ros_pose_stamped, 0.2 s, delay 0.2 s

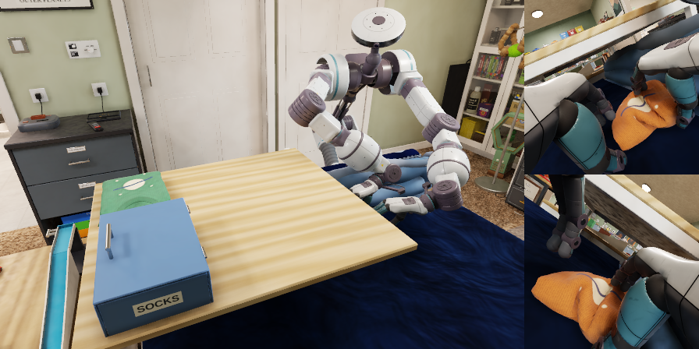R 700 -348 640, 11 -49 -86, 20 -84 50, 100, tips 21 -2 153, 29 118 155, 6 118 154. L 822 -286 669, -23 -40 -89, 10 90 -43, 56, tips 21 -20 153, 30 -96 154, 6 -96 155. Base. Camera 1679 -936 1407, -86 20 -46, 24 97 -2
right_pose: {position: {x: 0.7001, y: -0.3478, z: 0.6403}, orientation: {x: 0.959, y: 0.111, z: 0.025, w: 0.260}}
right_gripper: {position: 0.1001}
right_thumb: {thumb_x: 0.0211, thumb_y: -0.0023, thumb_z: 0.1532}
right_index: {index_x: 0.0295, index_y: 0.1183, index_z: 0.1548}
right_middle: {middle_x: 0.0060, middle_y: 0.1180, middle_z: 0.1543}
left_pose: {position: {x: 0.8223, y: -0.2856, z: 0.6687}, orientation: {x: -0.071, y: -0.969, z: 0.213, w: 0.101}}
left_gripper: {position: 0.0557}
left_thumb: {thumb_x: 0.0212, thumb_y: -0.0202, thumb_z: 0.1533}
left_index: {index_x: 0.0297, index_y: -0.0962, index_z: 0.1545}
left_middle: {middle_x: 0.0056, middle_y: -0.0965, middle_z: 0.1547}
base: {forward: 0.0000, left: 0.0000, turn_left: 0.000}

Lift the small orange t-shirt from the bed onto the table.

right_pose: {position: {x: 0.7003, y: -0.3464, z: 0.6410}, orientation: {x: 0.959, y: 0.111, z: 0.025, w: 0.260}}
right_gripper: {position: 0.0783}
right_thumb: {thumb_x: 0.0211, thumb_y: 0.0098, thumb_z: 0.1532}
right_index: {index_x: 0.0295, index_y: 0.1068, index_z: 0.1548}
right_middle: {middle_x: 0.0060, middle_y: 0.1058, middle_z: 0.1543}
left_gripper: {position: 0.0559}
left_thumb: {thumb_x: 0.0214, thumb_y: -0.0200, thumb_z: 0.1533}
left_index: {index_x: 0.0297, index_y: -0.0963, index_z: 0.1545}
left_middle: {middle_x: 0.0057, middle_y: -0.0966, middle_z: 0.1547}
base: {forward: -0.0001, left: -0.0001, turn_left: 0.000}
